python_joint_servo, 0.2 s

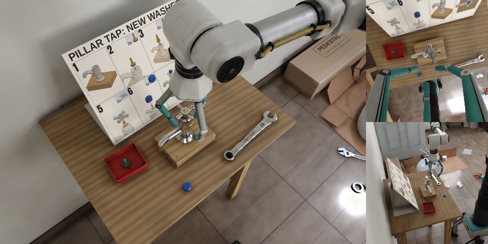R joints 78 36 -84 123 81 -95 -142, 472 -57 1025, 1 0 -100, -66 -75 -1, 52, tips 0 -32 199, 28 16 199, -28 16 200. Torso joints 468. Base. Camera 177 175 1633, 43 -31 -85, -59 -81 0
arm.servo_j([1.367, 0.625, -1.463, 2.147, 1.411, -1.652, -2.483])
arm.gripper.move(0.052)
arm.move_thumb(0.000, -0.032, 0.199)
arm.move_index(0.028, 0.016, 0.199)
arm.move_middle(-0.028, 0.016, 0.200)
torso.move(0.468)
base.move(0.000, 0.000, 0.000)

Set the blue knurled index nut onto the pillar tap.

arm.servo_j([1.297, 0.564, -1.535, 2.213, 1.310, -1.624, -2.383])
arm.move_thumb(0.000, -0.033, 0.199)
arm.move_index(0.027, 0.015, 0.199)
